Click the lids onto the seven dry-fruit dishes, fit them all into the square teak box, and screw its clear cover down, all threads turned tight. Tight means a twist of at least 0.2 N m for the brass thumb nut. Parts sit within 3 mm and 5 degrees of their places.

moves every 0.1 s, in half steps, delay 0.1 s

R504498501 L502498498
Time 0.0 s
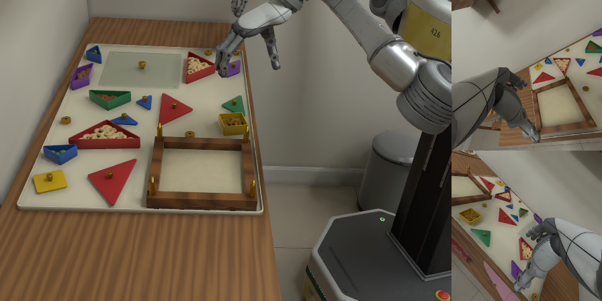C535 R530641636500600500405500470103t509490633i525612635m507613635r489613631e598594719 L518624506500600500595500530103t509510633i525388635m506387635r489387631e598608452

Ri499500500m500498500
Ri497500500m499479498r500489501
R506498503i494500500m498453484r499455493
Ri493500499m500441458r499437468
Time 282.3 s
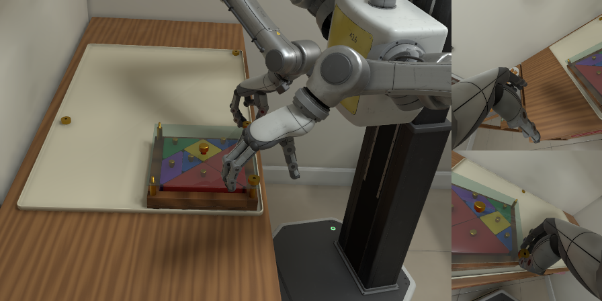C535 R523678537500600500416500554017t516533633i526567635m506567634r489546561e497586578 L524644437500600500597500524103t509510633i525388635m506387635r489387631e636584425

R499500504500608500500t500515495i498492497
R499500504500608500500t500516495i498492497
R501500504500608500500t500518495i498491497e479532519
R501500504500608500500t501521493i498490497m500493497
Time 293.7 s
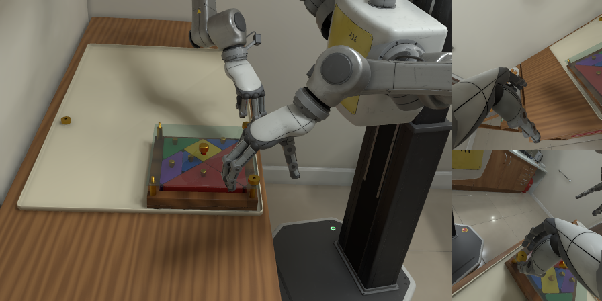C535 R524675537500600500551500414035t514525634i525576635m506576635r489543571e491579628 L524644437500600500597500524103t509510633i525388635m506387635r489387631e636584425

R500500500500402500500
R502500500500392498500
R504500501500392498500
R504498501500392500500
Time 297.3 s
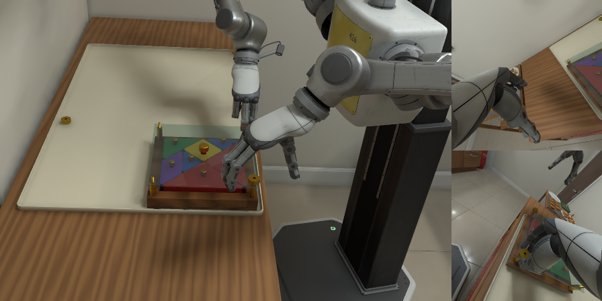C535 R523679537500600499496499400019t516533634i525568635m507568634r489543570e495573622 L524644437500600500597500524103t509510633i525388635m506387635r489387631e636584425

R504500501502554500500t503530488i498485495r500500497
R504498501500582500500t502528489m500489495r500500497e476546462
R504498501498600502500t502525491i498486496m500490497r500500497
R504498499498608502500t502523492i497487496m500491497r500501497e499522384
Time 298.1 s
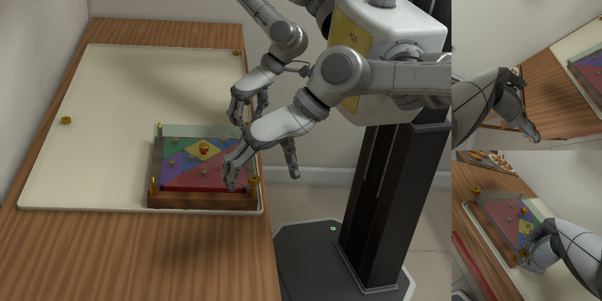C535 R523679537500600499406500466017t516534634i526568635m506567634r489545563e492585595 L524644437500600500597500524103t509510633i525388635m506387635r489387631e636584425

R502498502502608502500t501517495i498492498r500501499e527510423
R502500502502610502500t501517495m500495498r499501499e530492438
R502500502500610500500t500516495e530486454
R499498504500610500500t500515495m500496498
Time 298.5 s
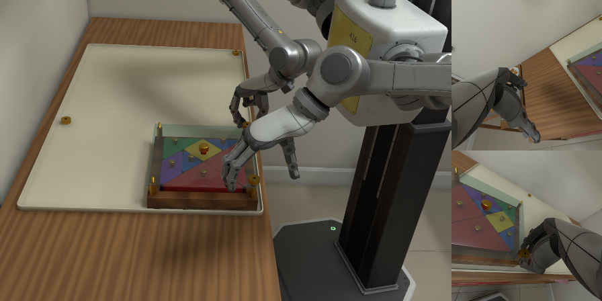C535 R524679537500600500411500545018t516533634i525568635m506567635r489546560e497588578 L524644437500600500597500524103t509510633i525388635m506387635r489387631e636584425

R499498504500608500500t500514496
R499500504500608500500t500515496i499492498e483534505
R501500504500608500500t500515496
R501500504500608500500t500516495i499493498
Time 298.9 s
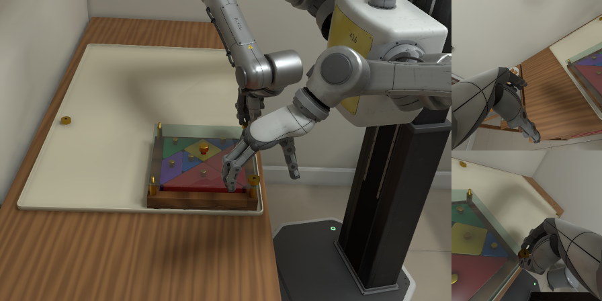C535 R523679537500600500473500596018t516533634i525568635m506567634r488546560e497591576 L524644437500600500597500524103t509510633i525388635m506387635r489387631e636584425

R501500504500608498500t500515495m500497499
R501500504500608498500t500515495
R501500504500608500500t500515496
R501500504498608500500t500516495
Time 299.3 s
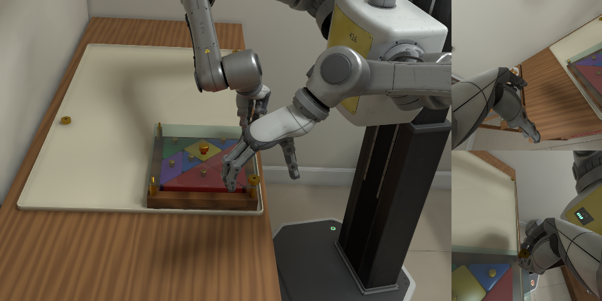C535 R523679536500600501551499586018t516533634i525568635m506567634r488546560e490598586 L524644437500600500597500524103t509510633i525388635m506387635r489387631e636583425

R501500506498608500500t500518495m500496499
R503500507498608498500t500518495
R503500505498608498500t500518495
R503500505498608500500t500517495
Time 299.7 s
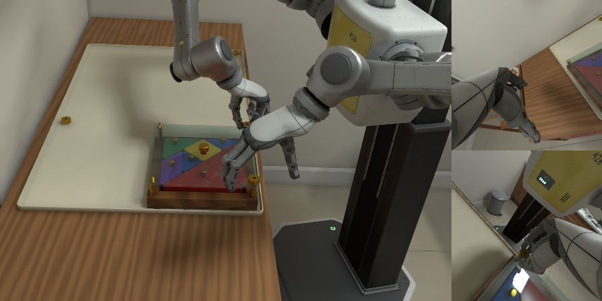C535 R523679536500600501598500522018t516533634i525567635m506567634r488546560e485600605 L524644437500600500597500524103t509510633i525388635m506387635r489387631e636583425

R503500505498608500500t499516496m500497499
R503500505498608500500t499515496
R503500505498606500500t499514496i499494498m500498499
R503500505496590499500t499513496
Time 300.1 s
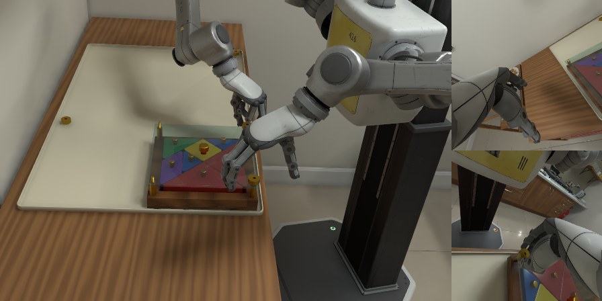C535 R523679537500600501583501444018t516533634i525568635m507567635r488546560e485594624 L524644437500600500597500524103t509510633i525388635m506387635r489387631e636583425

R503500505496570499500t499510497i500495498m500498499
R504498503498540500500t500503500i500498500m500499500
Rt500499500i499500500m500499500
R504498503i499501500m499500500
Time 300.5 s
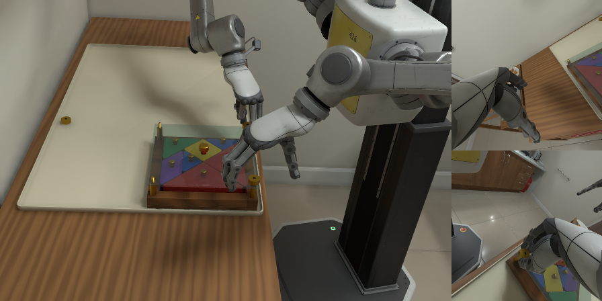C535 R523679537501600500544499410019t516532634i526568635m507568635r488546560e491580627 L524644437500600500597500524103t509510633i525388635m506387635r489387631e636583425

Ri500501500m500501500
Rt500500499i500502500
Rt500498500i500503500m500503500
Rt499494500i500506500m500508500r500499503
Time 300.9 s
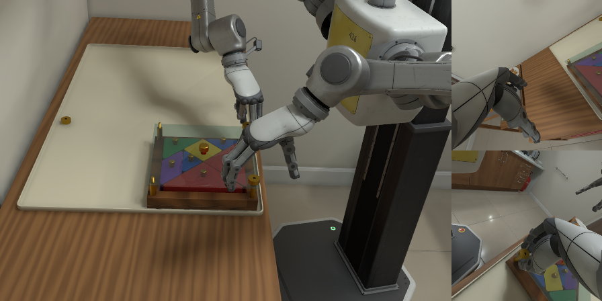C535 R523679537500600499543499410023t515530634i525570635m506569635r488546560e491580627 L524644437500600500597500524103t509510633i525388635m506387635r489387631e636583425

Rm500507500r500499506
Rr500499507
R502496502t500499500r501499506
R502484502i500501500r501499505
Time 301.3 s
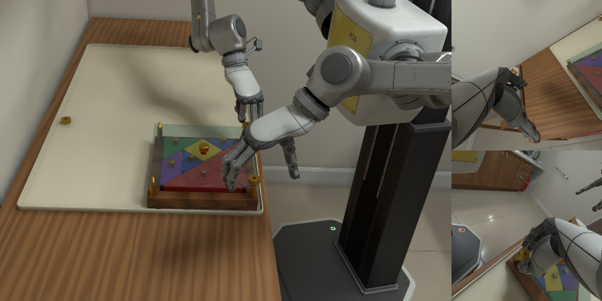C535 R523679537500600499543499410035t514525634i525575635m506576635r488545566e491580627 L524644437500600500597500524103t509510633i525388635m506387635r489387631e636583425

R501468504r501499504
R501462516500498500500
R501462531500494500500t500499500i500502500m500501500
R497468556500488500500
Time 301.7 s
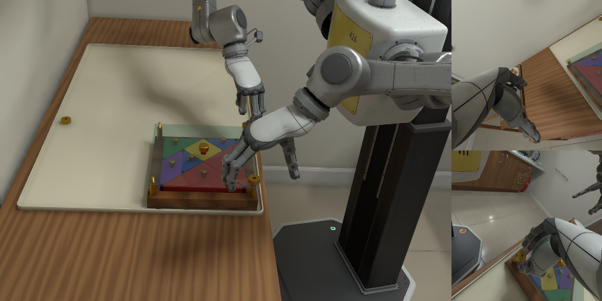C535 R523672539500600499544499410035t514525634i525576635m506576635r490544571e493577630 L524644437500600500597500524103t509510633i525388635m506387635r489387631e636583425

R495476578500484500500
R495484592500480500500
R496490601500478498500
R495494603502478498500
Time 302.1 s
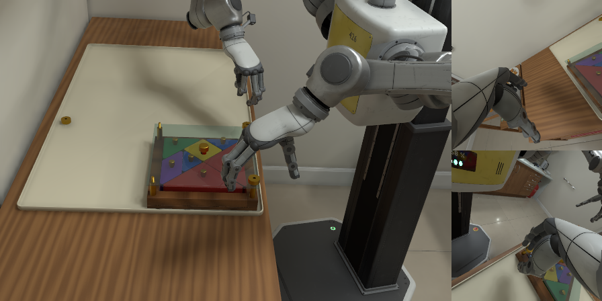C535 R522668556500600499555499417037t514524634i525578635m506577635r490544571e496580649 L524644437500600500597500524103t509510633i525388635m506387635r489387631e636583425

R497496603502478500500
R495498605502478500500
R494500609502476498500
R494500609502476498500
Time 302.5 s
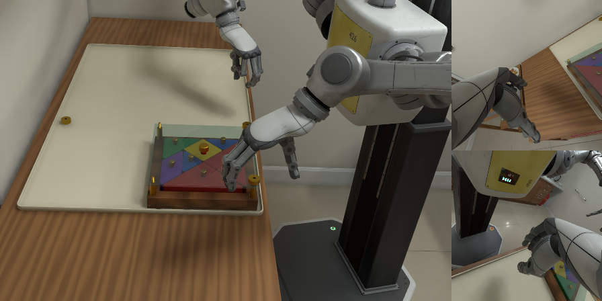C535 R521667578500600499568499427037t514524634i525578635m506577635r490544571e505586672 L524644437500600500597500524103t509510633i525388635m506387635r489387631e636583425

R494500609502478500500
R495500607502478500500e565510563
R495500607502476498500
R495500607504476499500
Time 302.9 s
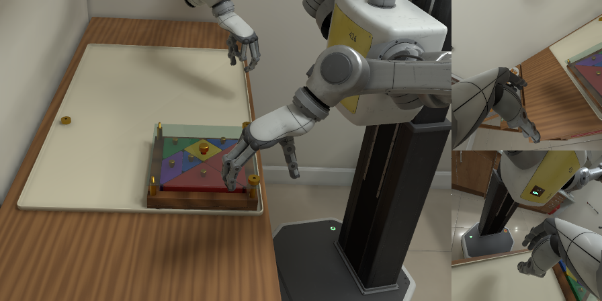C535 R520667601500600498580499440037t514524634i525578635m506577635r490544571e520590689 L524644437500600500597500524103t509510633i525388635m506387635r489387631e636583425

R495500607504476501500
R494500609504476501500
R494500609502476498500
R495500607502478498500
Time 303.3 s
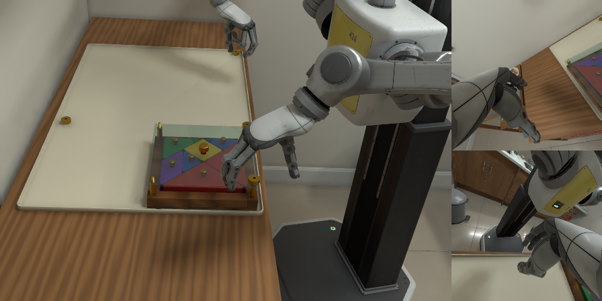C535 R518667625500600498589499455037t514524634i525578635m506577635r490544571e535593701 L524644437500600500597500524103t509510633i525388635m506387635r489387631e636584425

R495500607504478501500
R495502605504476501500
R495504605504476501500
R494506600504478501500
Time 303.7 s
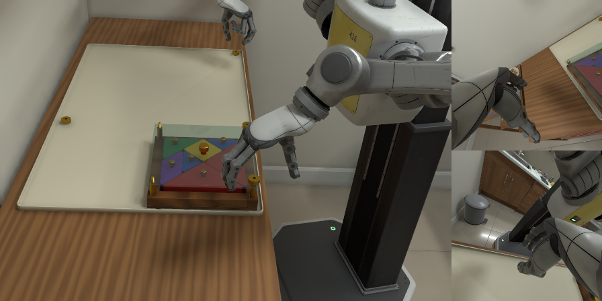C535 R517667648501600498596499471037t514524634i525578635m506577635r490544571e548596707 L524644438500600500597500524103t509510633i525388635m506387635r489387631e636584425

R494510596504480499500
R495518590502480498500
R496524585502480500500
R498530577504484501500
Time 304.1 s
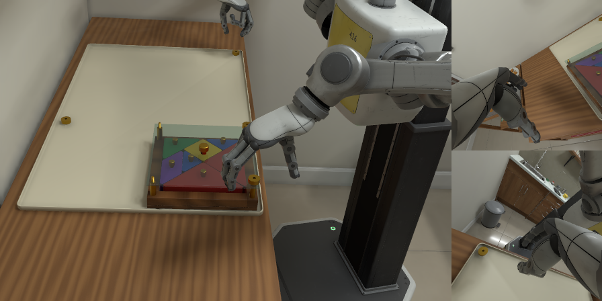C535 R516670668501600498599499486037t514524634i525578635m506577635r490544571e556597710 L524644438500600500597500524103t509510633i525388635m506387635r489387631e636584425

R497536568504486501500
R497544556502488500500
R499550544502490500500
R499552532502492500500
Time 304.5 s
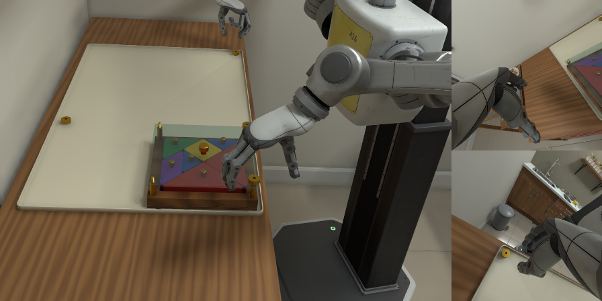C535 R515679682501600499600499495037t514524634i525578635m506577635r490544571e559598710 L524644438500600500597500524103t509510633i525388635m506387635r489387631e636584425

R501552520502494502500
R502544511
R501532504
R502516500
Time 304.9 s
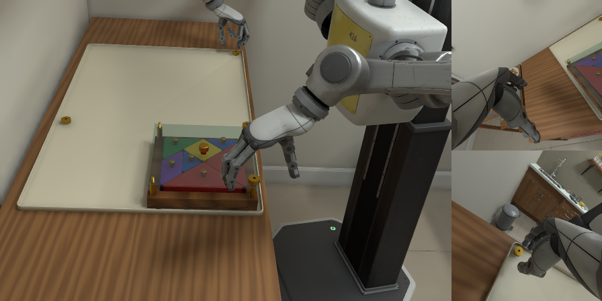C535 R514690686501600500600499499037t514524634i525578635m506577635r490544571e555598710 L524644438500600500597500524103t509510633i525388635m506387635r489387631e636584425

hold
hold
hold
hold
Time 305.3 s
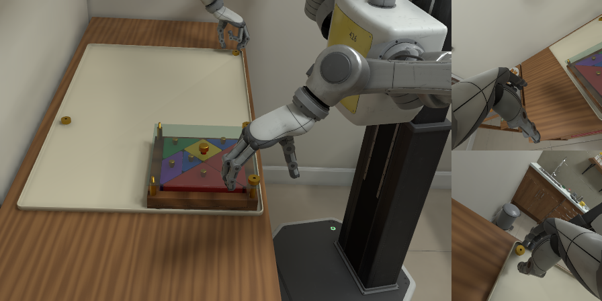C535 R515691686501600500600499499037t514524634i525578635m506577635r490544571e554599709 L524644438500600500597500524103t509510633i525388635m506387635r489387631e636584425

hold
R502500498
R503498496
hold
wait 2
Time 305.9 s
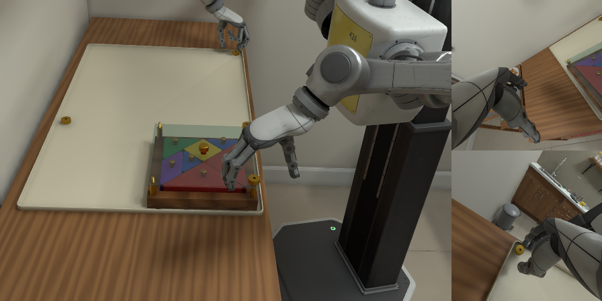C535 R515691685500600500600500499037t514524634i525578635m506577635r490544571e554599709 L524644438500600500597500524103t509510633i525388635m506387635r489387631e636584425

R514500502501500496500
R526500504501500492500
R534500506500500490500
R537500506500500488500
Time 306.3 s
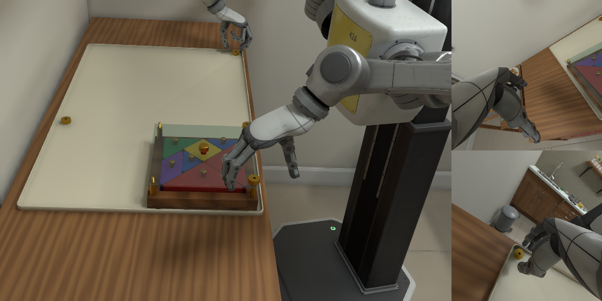C535 R518691686504600500600496499037t514524634i525578635m506577635r490544571e555599710 L524644438500600500597500524103t509510633i525388635m506387635r489387631e636584425

R535502508500500488500
R529504507500500490500
R520508503
R508512499
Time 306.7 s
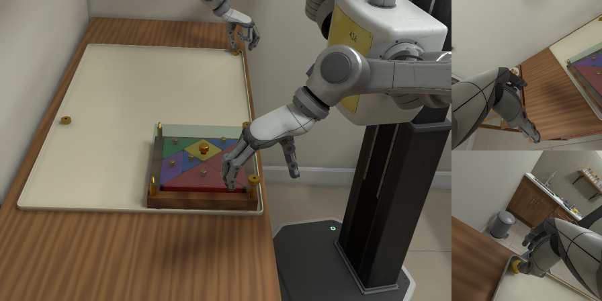C535 R525692687512599500599488499037t514524634i525578635m506577635r490544571e556599710 L524644438500600500597500524103t509510633i525388635m506387635r489387631e636584425

R498508498
R491504494
R487502492t500498500
R485502493t499496501
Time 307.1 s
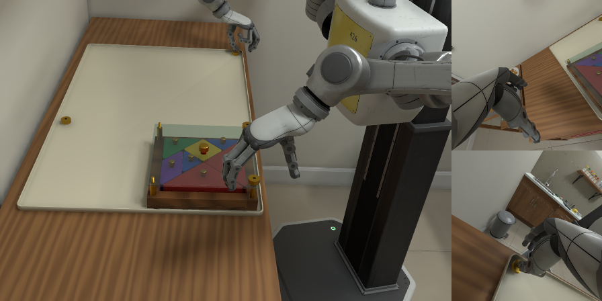C535 R524693687512599500599488499034t515528633i525578635m506577635r490544571e555599710 L524644438500600500597500524103t509510633i525388635m506387635r489387631e636584425

R485502493t499494501
R487500494t499493501
R490492496t498491501
R492486499500500502500
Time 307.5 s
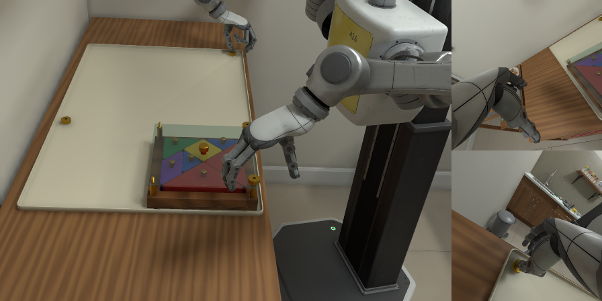C535 R521693685512599500599488499035t515526634i525578635m506577635r490544571e552599709 L524644437500600500597500524103t509510633i525388635m506387635r489387631e636584425

R484488497500500510500t499497500
R476492496499500516500t500502500
R478496498500500514500
R484498499500500510500t500503500
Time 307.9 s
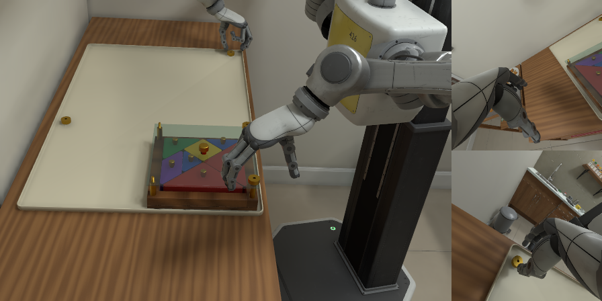C535 R517691685505600500600495499040t514521634i525578635m506577635r490544571e553599709 L524644438500600500597500524103t509510633i525388635m506387635r489387631e636584425

R492498499501500506500
R498498500
hold
hold
R502510500
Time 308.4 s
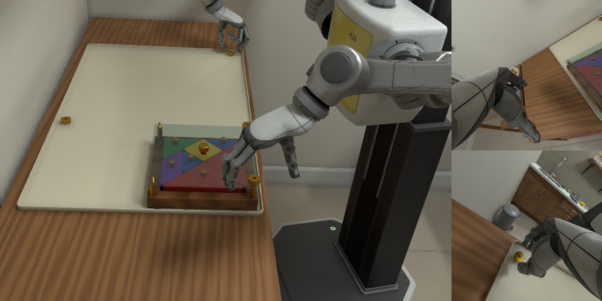C535 R515691685501600500600499499038t514523634i525578635m506577635r490544571e554599709 L524644438500600500597500524103t509510633i525388635m506387635r489387631e636584425

R504522503t500502500i500498500m500499500
R502526502t501505500i500495500m500495500
R502522502t501509500i500492500m500492500
Rt501505500i500495500m500496500
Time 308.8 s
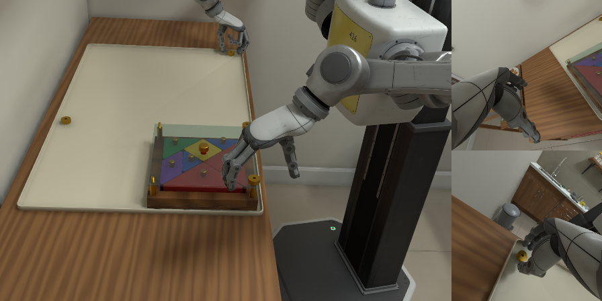C535 R515695685501600500600499499034t514525634i525576635m506576635r490544571e552599709 L524644438500600500597500524103t509510633i525388635m506387635r489387631e636584425

R502502500t501504500i500495500m500496500
Rt500500499i500499500m501500500
Rt501510497i500495498m500495498r500500499
R502498500t502524492i499488496m500489496r500500497
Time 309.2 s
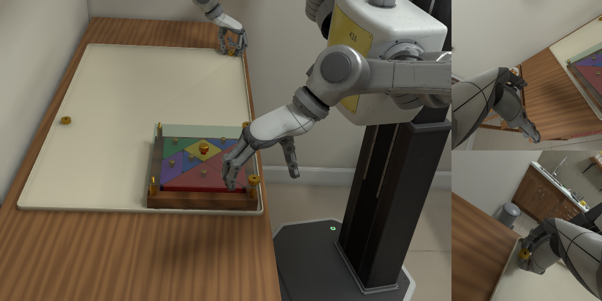C535 R515697686501600500600499499023t515531634i525570636m507570635r490544571e551600709 L524644438500600500597500524103t509510633i525388635m506387635r489387631e636584425

Rt503532488i498484495m499485494
Rt503532487i497484494m499485493r500500497
Rt503531487i497484494m499485493r500500497
R502494498t503528489i498484495m499485494r500500497
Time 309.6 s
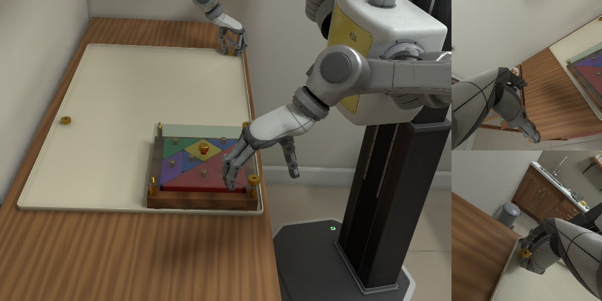C535 R515697686501600500600499499017t516535633i526568635m507569634r490544568e551600709 L524644438500600500597500524103t509510633i525388635m506387635r489387631e636584425

R502488500t502527490i498486496m500486495r500500497
R502482500t502524491i498487496m500488495r500500497
R502480500t501521492i498489496m500489495r500501497
R502486498t501518494i499491497m500491496r500501497
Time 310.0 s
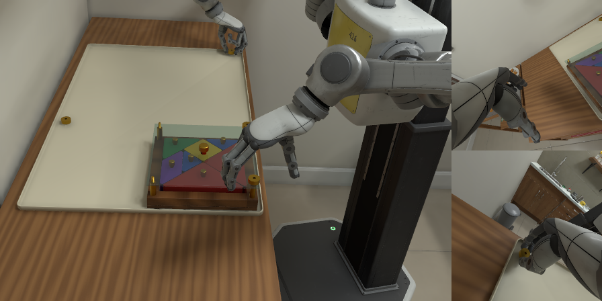C535 R515695686501600500600499499017t516534634i525568635m507568635r490544564e552599709 L524644438500600500597500524103t509510633i525388635m506387635r489387631e636584425

Rt500515495i499492497m500493497
Rt500514496i499493498r499501498
Rt500514496
R502496500t500517495i498492498m499492497r499502499
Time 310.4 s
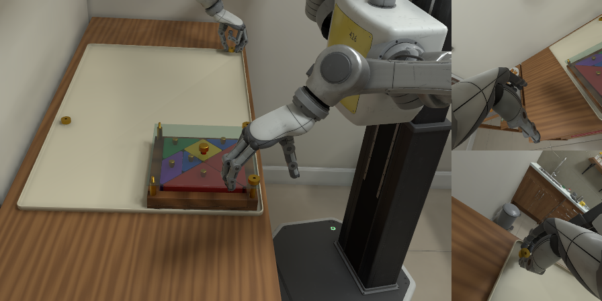C535 R515693686501600500600499499018t516534634i526568635m507569635r489545561e553599709 L524644438500600500597500524103t509510633i525388635m506387635r489387631e636584425

R502482500t501518494
R502464500t501519494i498490497m500491497
R502442498t501519494i499490497
R502424498t501519494
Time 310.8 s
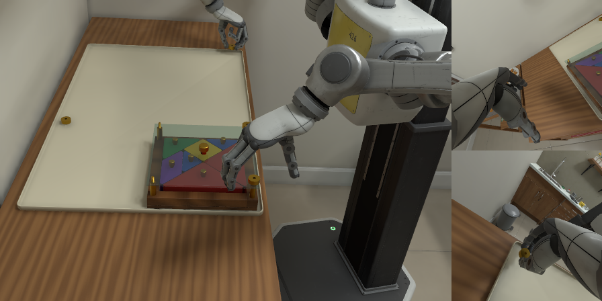C535 R515690686501600500600499499018t516534634i525568635m506569635r488547560e555598710 L524644438500600500597500524103t509510633i525388635m506387635r489387631e636584425

R502420500t500518494
R502426500t500518494
R500444498t500517495i498491497
R500464498t500517495
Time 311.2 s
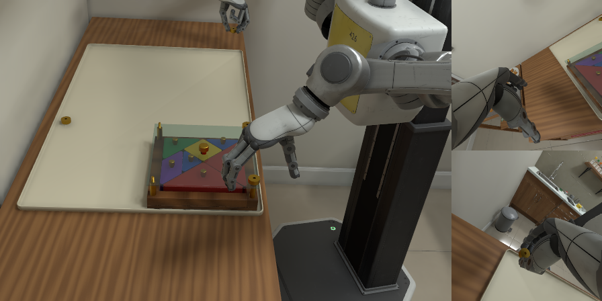C535 R515673686501600500600499499018t516534634i526568635m507569635r488547560e562597710 L524644438500600500597500524103t509510633i525388635m506387635r489387631e636584425

R502482500t500516495
Rt500517495i499492498m499492497
Rt500517495
Rt500517495
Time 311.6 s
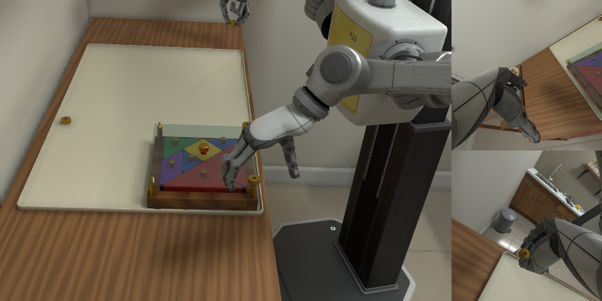C535 R515669686501600500600499499018t516533634i525568635m507568635r488547560e563596710 L524644438500600500597500524103t509510633i525388635m506387635r489387631e636584425

Rt500516495
Rt500515496 B501507500
Rt500515496i499493498 B504520500
Rt500514496m500493497 B506534500
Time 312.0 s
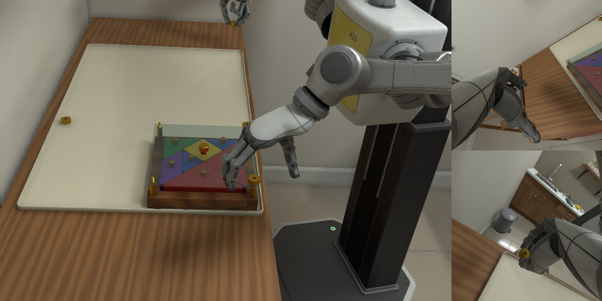C535 R515669685501600500600499499018t516533634i526568635m507568635r488547560e563596709 L524643437500600500597500524103t509510633i525388635m506387635r489387631e636584424

Rt500514496 B508545500
Rt500514496 B510553501
Rt500513496i499494498m500494498 B511557501
Rt500513496 B511558500
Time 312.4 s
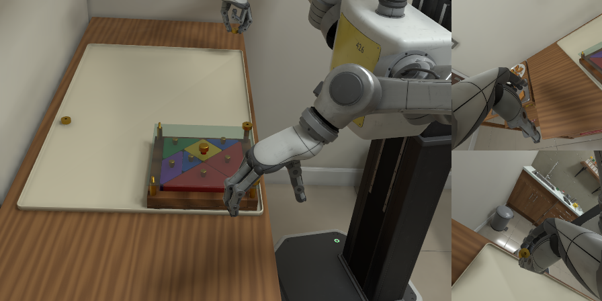C535 R516668666501600500600499499019t516533634i526568635m507568635r488547560e563596691 L525644417500600500597500524103t509510633i525388635m506387635r489387631e637584405

Rt500513496 B510556500
Rt500513496 B509550500
Rt500513496 B508540500
Rt500514496m499493497 B505528500
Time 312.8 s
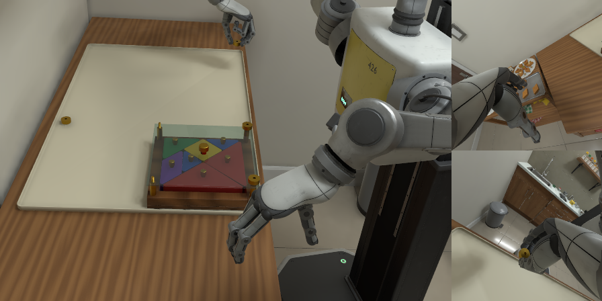C535 R517668641501600500600499499019t516533634i526568635m507569635r488547560e565596666 L526644393500600500597500524103t509510633i525388635m506387635r489387631e639584381

Rt500514496i498493498 B503515501
Rt500514496
Rt500515496
Rt500515495m500493497
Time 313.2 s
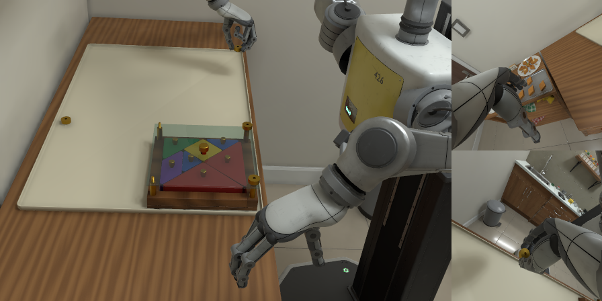C535 R517668633501600500600499499019t516533634i525568635m506568635r488547560e565596658 L527644384500600500597500524103t509510633i525388635m506387635r489387631e639584372

Rt500516495i499492498m500492497
Rt500516495
Rt500516495
Rt500516495
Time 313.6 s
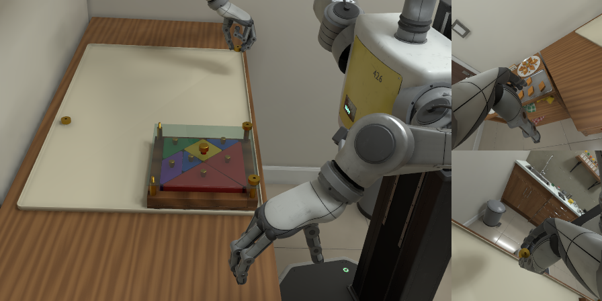C535 R517669633501600500600499499018t516533634i525568635m507568635r488547560e565596658 L527644385500600500597500524103t509510633i525388635m506387635r489387631e639584373

Rt499515495m500493497
Rt499515496
Rt499514496i499493498
R499498492500496500500t499514496
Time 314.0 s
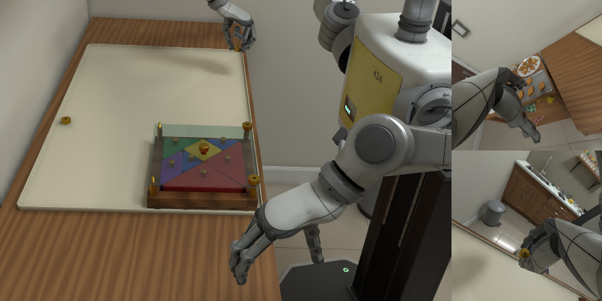C535 R517669633501600500600499499018t516533634i525568636m507568635r488547560e565596658 L527644385500600500597500524103t509510633i525388635m506387635r489387631e639584373

R495498483500490500500t499514496
R487498469500482500500t499514496
R479498456500472500500t499514496m500494498
R474498447500466502500t499514496
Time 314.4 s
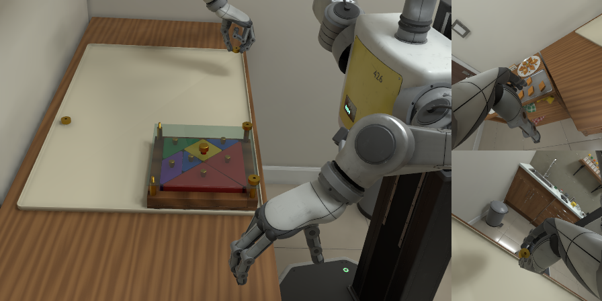C535 R516669630501600500600499507019t516533634i526568635m507568635r488547560e562596658 L527644385500600500597500524103t509510633i525388635m506387635r489387631e639584373

R473498443500464502500t499514496
R474498439500462500500t499514496
R474498439500462500500t499513496i499494498
R473498441500462500500t499513496
